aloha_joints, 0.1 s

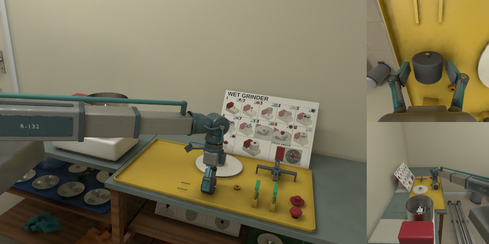R joints -27 84 139 157 -6 -89 -141, 714 310 39, -3 -13 -99, 21 97 -13, 74. Torso joints 637. Base. Camera 722 -640 654, -11 92 -37, 99 14 5
[-0.467, 1.463, 0.139, 0.157, -0.098, -1.548, -2.457, 0.77, 0.637, 0.000, 0.000, 0.000]

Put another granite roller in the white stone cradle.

[-0.467, 1.463, 0.139, 0.157, -0.097, -1.548, -2.457, 0.38, 0.637, 0.000, 0.000, 0.000]
